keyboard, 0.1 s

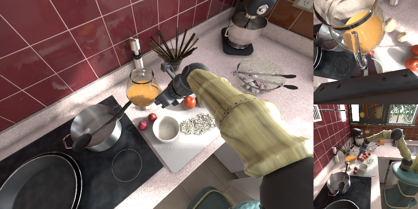R -21 487 312, -49 84 21, 63 18 76, 11. Camera 1602, -5 85 52, 100 6 0

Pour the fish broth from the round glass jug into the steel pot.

> a22 r2 s10 k2 q1 j2 x10
